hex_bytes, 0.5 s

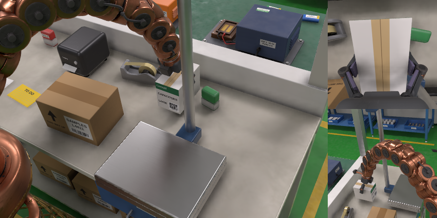R -18 805 929, 15 96 25, 85 0 -53, 88. Camera 919, -6 71 70, 100 8 0

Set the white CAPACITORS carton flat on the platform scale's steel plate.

5317663B78008008002E3
